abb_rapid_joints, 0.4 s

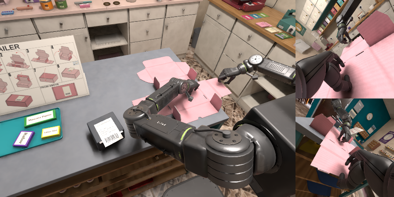R joints 41 59 -51 79 123 -59 -80, 513 -278 14, 9 29 -95, 27 91 31, 15, tips 15 20 91, 14 59 91, 6 37 62, -8 33 56, -18 33 50. L joints 58 26 -81 90 75 -28 -17, 507 -72 8, 11 -32 -94, -31 89 -34, 14, tips 13 -20 90, 14 -58 92, 5 -36 63, -8 -33 55, -18 -32 50. Torso joints 737. Base. Camera 3 441 685, 60 -28 -75, -37 -93 5
T_ROB_R: MoveAbsJ [40.6,59.0,-51.5,79.0,123.3,-59.5,-80.4], vmax, fine, tool0;
T_ROB_R: g_MoveTo 14.8;
T_ROB_R: Set_thumb [14.7,20.5,91.0];
T_ROB_R: Set_index [14.3,58.8,91.2];
T_ROB_R: Set_middle [5.7,36.8,62.4];
T_ROB_R: Set_ring [-8.4,33.5,55.9];
T_ROB_R: Set_little [-18.3,33.2,50.2];
T_ROB_L: MoveAbsJ [57.6,26.2,-81.2,89.9,75.1,-28.0,-16.6], vmax, fine, tool0;
T_ROB_L: g_MoveTo 14.4;
T_ROB_L: Set_thumb [13.1,-20.4,90.4];
T_ROB_L: Set_index [14.5,-58.4,91.6];
T_ROB_L: Set_middle [4.8,-36.2,62.8];
T_ROB_L: Set_ring [-8.5,-33.3,55.1];
T_ROB_L: Set_little [-17.9,-32.5,49.8];
Set_torso [737.4];
Set_base [0.0,0.0,0.0];

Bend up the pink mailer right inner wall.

T_ROB_R: MoveAbsJ [40.5,58.7,-52.7,77.0,124.7,-59.4,-83.0], vmax, fine, tool0;
T_ROB_R: g_MoveTo 14.6;
T_ROB_R: Set_thumb [14.7,20.4,91.1];
T_ROB_R: Set_index [13.5,58.4,91.8];
T_ROB_R: Set_middle [5.7,36.8,62.3];
T_ROB_R: Set_ring [-8.5,34.2,55.5];
T_ROB_R: Set_little [-18.1,33.3,50.2];
T_ROB_L: MoveAbsJ [57.1,26.1,-81.3,89.2,76.0,-27.3,-18.0], vmax, fine, tool0;
T_ROB_L: g_MoveTo 14.5;
T_ROB_L: Set_thumb [14.1,-20.3,90.4];
T_ROB_L: Set_index [14.5,-58.5,91.7];
T_ROB_L: Set_middle [4.8,-36.2,62.9];
T_ROB_L: Set_ring [-8.5,-33.4,54.9];
T_ROB_L: Set_little [-17.2,-32.5,50.3];
Set_torso [735.5];
Set_base [0.0,-0.1,0.0];
